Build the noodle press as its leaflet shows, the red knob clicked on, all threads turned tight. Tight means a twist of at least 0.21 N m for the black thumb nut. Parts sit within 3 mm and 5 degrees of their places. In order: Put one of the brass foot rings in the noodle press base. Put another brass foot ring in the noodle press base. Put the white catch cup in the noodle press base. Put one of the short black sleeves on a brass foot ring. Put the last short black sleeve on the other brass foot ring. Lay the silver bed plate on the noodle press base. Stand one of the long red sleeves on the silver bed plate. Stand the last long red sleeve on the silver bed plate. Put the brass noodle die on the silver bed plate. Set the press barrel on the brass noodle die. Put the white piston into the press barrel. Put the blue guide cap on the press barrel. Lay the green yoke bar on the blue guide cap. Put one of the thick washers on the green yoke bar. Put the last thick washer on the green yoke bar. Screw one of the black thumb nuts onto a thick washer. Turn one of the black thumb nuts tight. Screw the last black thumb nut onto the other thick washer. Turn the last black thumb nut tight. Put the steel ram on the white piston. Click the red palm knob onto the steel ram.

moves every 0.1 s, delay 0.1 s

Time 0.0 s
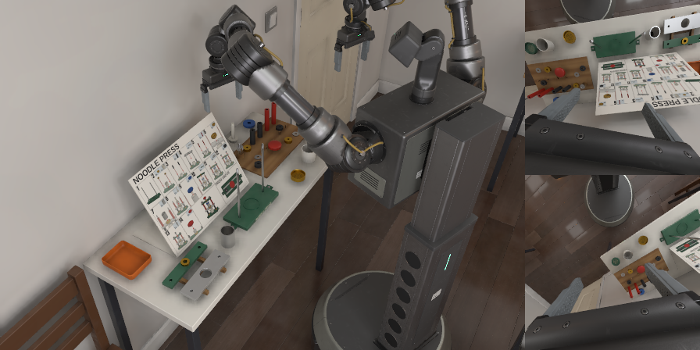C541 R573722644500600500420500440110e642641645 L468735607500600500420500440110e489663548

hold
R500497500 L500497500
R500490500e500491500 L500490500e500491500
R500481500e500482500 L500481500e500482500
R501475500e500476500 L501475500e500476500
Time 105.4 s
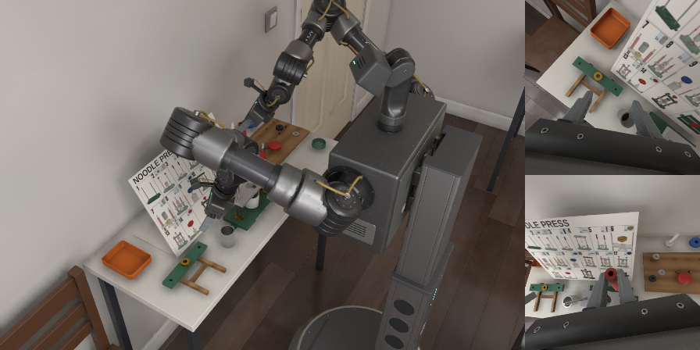C541 R481755602440578519530500595018e548671635 L455786529457590505512500599068e455680495

R491483450502482510500
R492484449501483510500
R493487455501487508500
R495491465500490505500
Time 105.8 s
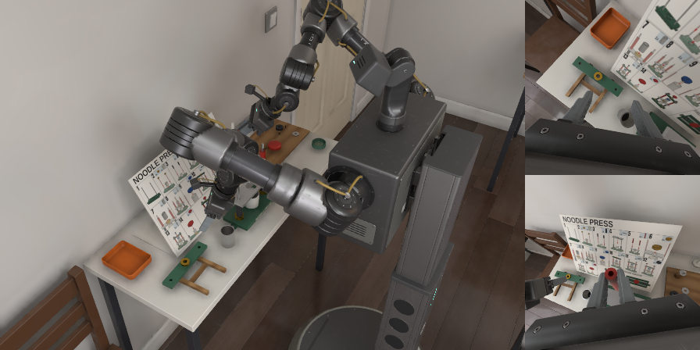C541 R477748581427568504506500600018e543669628 L455786529457590505512500599068e455680495

R497494478500494503500
R499498487500496502500
R500499495
hold
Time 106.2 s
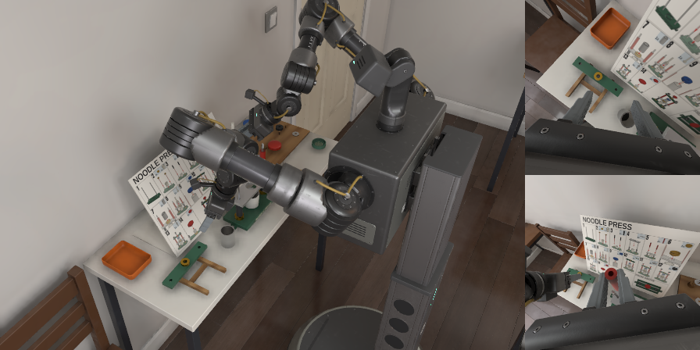C541 R477747574425566500499499600018e542668625 L455786529457590505512500599068e455680495

hold
hold
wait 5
R503502494
R505503489
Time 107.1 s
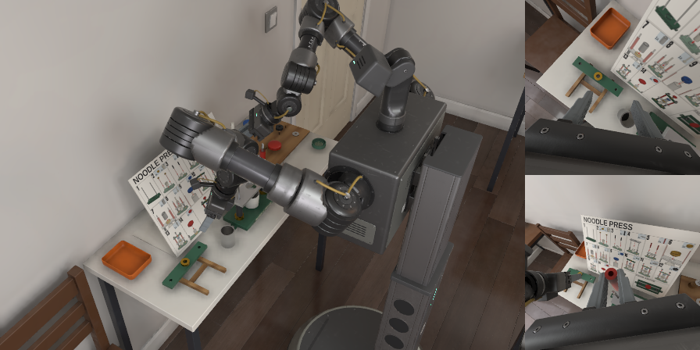C541 R477747574425566500499500600018e541669625 L455786529457590505512500599068e455680495

R506504489
R504503492
R502503496
R501504499
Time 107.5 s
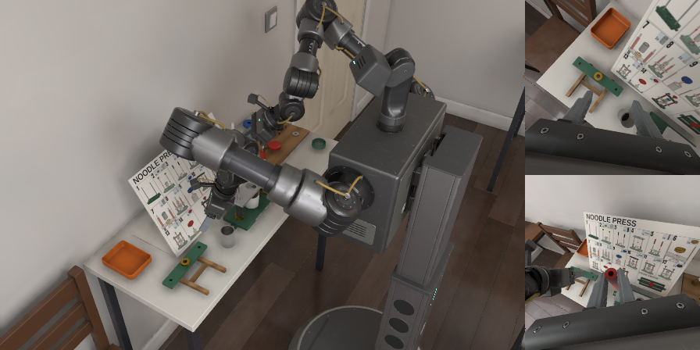C541 R478748570425566500499499600018e539668621 L455786529457590505512500599068e455680495

R501505500
R501505500
R500505499
R500505500
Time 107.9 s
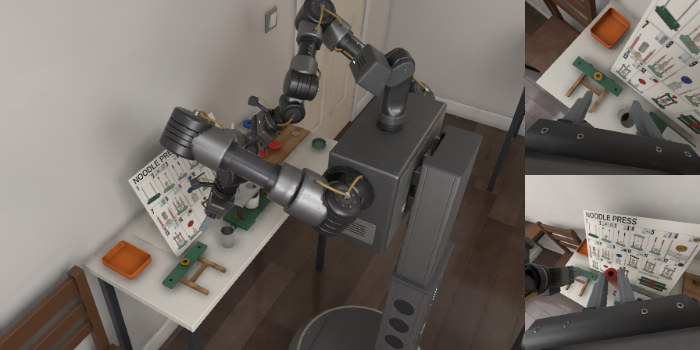C541 R479751570425566500499499600018e538669620 L455786529457590505512500599068e455680495

R500503500
hold
hold
R501509500e497503497
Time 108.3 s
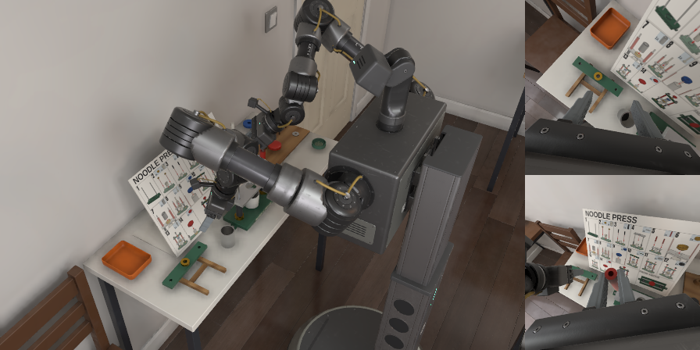C541 R478751570425566500499499600018e538670620 L455786529457590505512500599068e455680495

R501519500
R501531500
R500540500
R500546500
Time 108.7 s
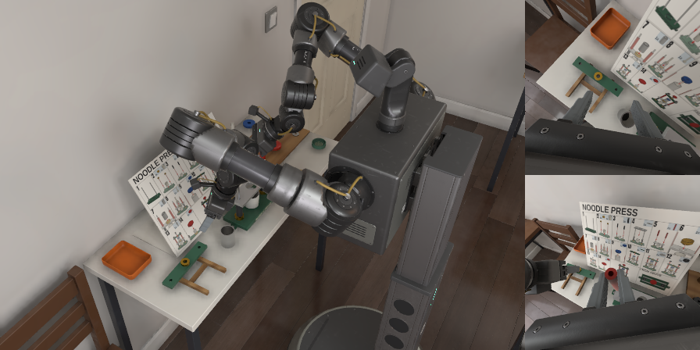C541 R479760570425566500499499600018e535674619 L455786529457590505512500599068e455680495

R501547500
R501539500
R501530500e491527500
R501521500e495516500
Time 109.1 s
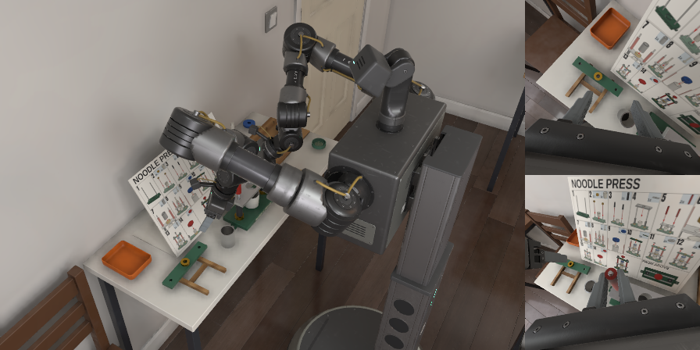C541 R478777570425566500499500600018e528690620 L455786529457590505512500599068e455680495

R501515500500500500514e496512499
R501508500e498508501
hold
hold
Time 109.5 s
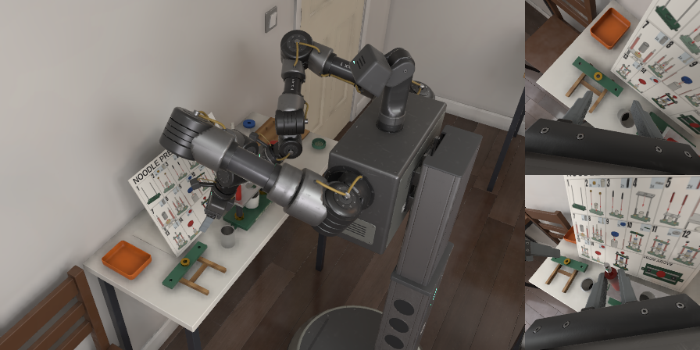C541 R478782570425566500499499600027e526696620 L455786529457590505512500599068e455680495

hold
hold
hold
R509493501
R517485501
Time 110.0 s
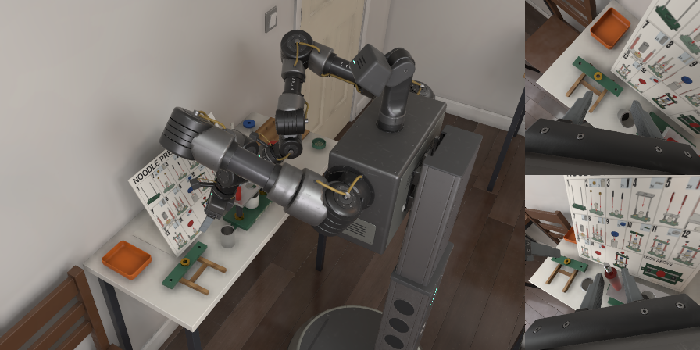C541 R479782570425566500499500600032e526696620 L455786529457590505512500599068e455680495

R521480501
R520480503500501499500
R516479513500500497500
R513478525500500494540
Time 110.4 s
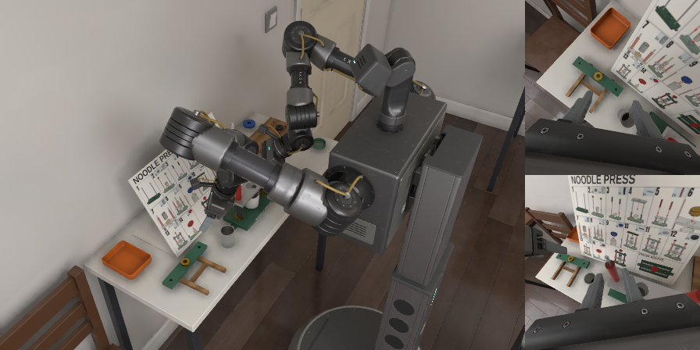C541 R487775571425566500499500600032e527687617 L455786529457590505512500599068e455680495

R513477540500499492540
R516480549500499490540
R520489553500498490530
R524500553500498490500e559509559
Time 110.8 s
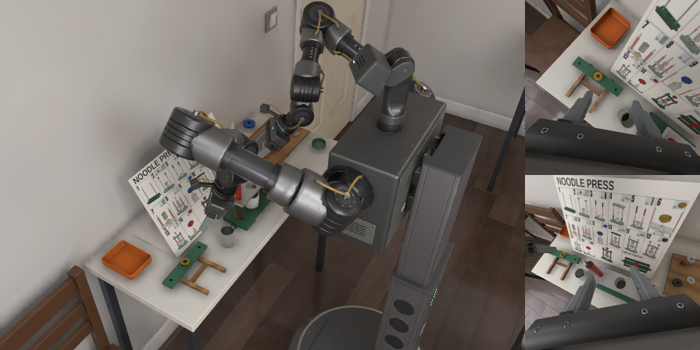C541 R493766590434575499498499600076e548681642 L455786529457590505512500599068e455680495

R527515548500498491500e553520551
R529527543500498492500e547528543
R531537536500498493500e541536537
R532541532500497494500e539539531
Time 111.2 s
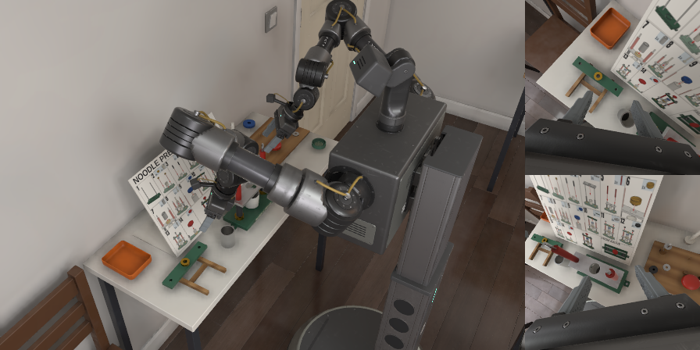C541 R504775607443582497495500600077e567691660 L455786529457590505512500599068e455680495

R533544527500497495500
R533545523500497495500
R534547519501498496500
R533547517501498497500
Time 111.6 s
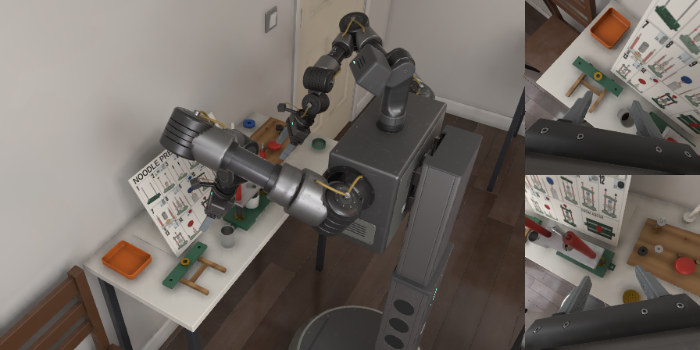C541 R516791616449586495491500600077e579704668 L455786529457590505512500599068e455680495

R532547515500498497500
R530545514500498498500e541537508
R523537510500498499500
R515528507501498499500
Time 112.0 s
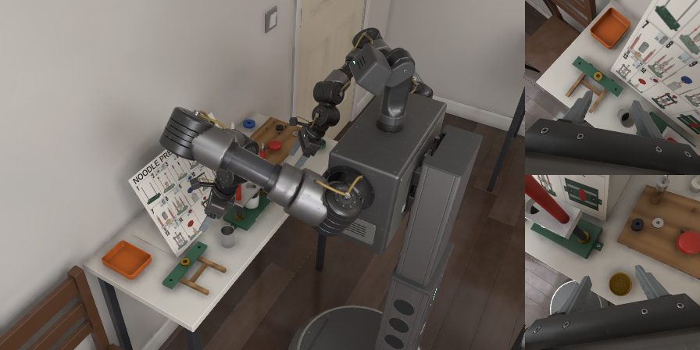C541 R529811622452587494488500599077e597723673 L455786529457590505512500599068e455680495

R507515502
R502506500
hold
R500500500
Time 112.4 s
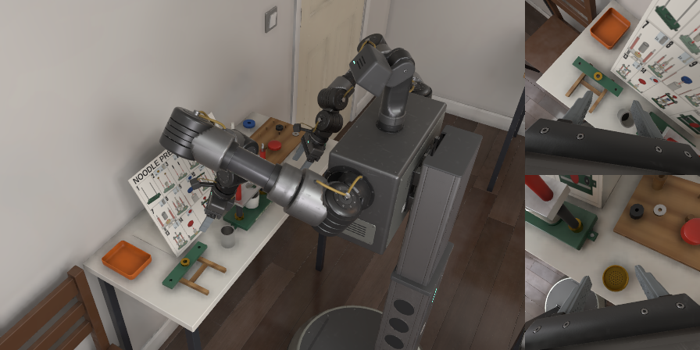C541 R531815622452588494487500599077e599726673 L455786529457590505512500599068e455680495

hold
hold
hold
R499508500
R498516501
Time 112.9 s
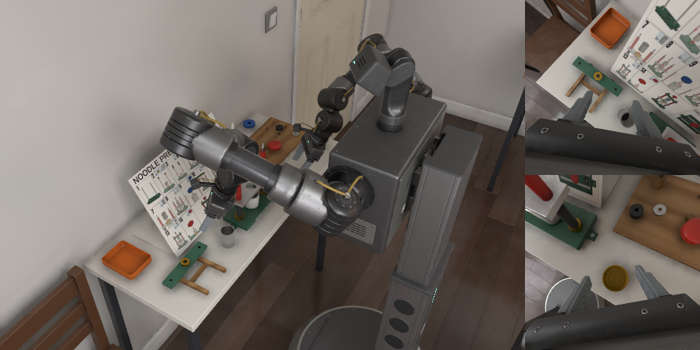C541 R531815622452588494487500599077e599726673 L455786529457590505512500599068e455680495

R499522501
R499522501
R500518500
R500514499
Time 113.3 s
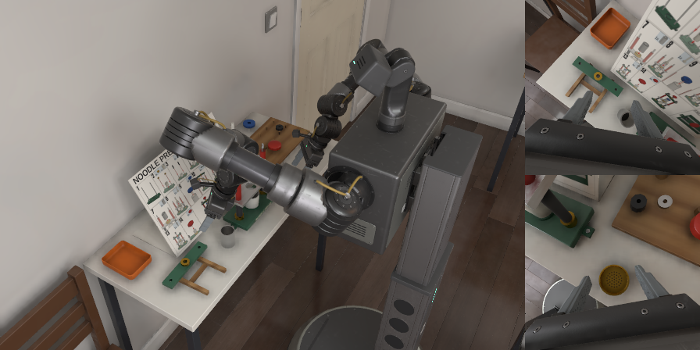C541 R530822623453588494487500599077e599732672 L455786529457590505512500599068e455680495

R500507500
hold
hold
R500500500500500500466
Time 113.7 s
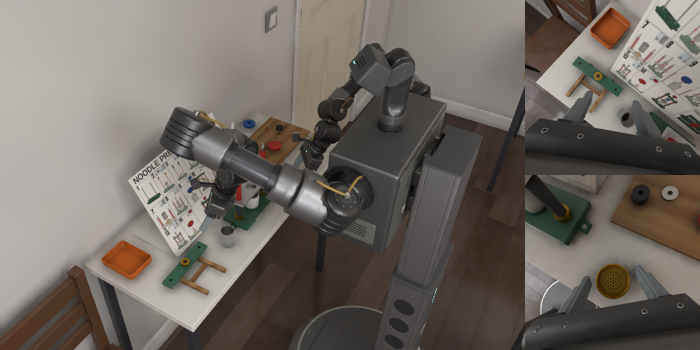C541 R530826623452588494487500599077e599735672 L455786529457590505512500599068e455680495

hold
hold
hold
hold
